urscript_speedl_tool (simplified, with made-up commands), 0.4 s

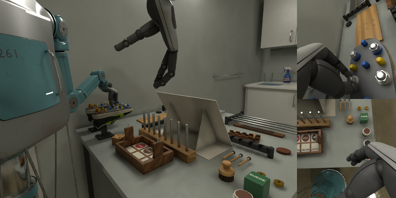R -20 -8 393, -69 65 32, 71 70 10, 96, tips 15 -12 123, 21 106 124, 4 106 125. L -240 231 1080, -1 100 1, -43 0 -90, 3, tips 17 -33 124, 16 -59 125, 6 -44 64. Base. Camera 416, -1 18 98, 100 4 0

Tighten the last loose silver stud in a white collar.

right: speedl(in_tool([0.000, 0.000, 0.000, 0.00, 0.00, 0.00]), a=5)
right: rq_move(0)
right: set_thumb([0.000, 0.000, 0.000])
right: set_index([0.000, 0.000, 0.000])
right: set_middle([0.000, 0.000, 0.000])
left: speedl(in_tool([0.002, -0.001, 0.000, -0.01, 0.01, 2.13]), a=5)
left: rq_move(255)
left: set_thumb([0.000, 0.000, 0.000])
left: set_index([0.000, 0.000, 0.000])
left: set_middle([0.000, -0.003, -0.004])
set_base([0.000, 0.000, 0.000])
